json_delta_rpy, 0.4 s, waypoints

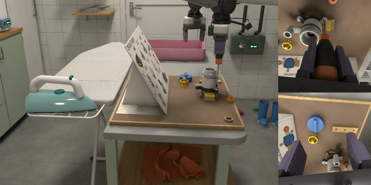R 560 -260 217, 0 0 -100, -52 -85 0, 70. L 311 -122 231, -1 0 -100, -59 81 1, 29. Base. Camera -378 854 523, 72 -59 -38, -64 -77 -1

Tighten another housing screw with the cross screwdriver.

{"right": {"position": {"x": -0.1, "y": 0.2, "z": 0.0}}, "left": {"position": {"x": -0.1, "y": 0.0, "z": -1.0}, "rotation": {"roll": -0.2, "pitch": -0.6, "yaw": -52.8}, "grip": 0.00}}
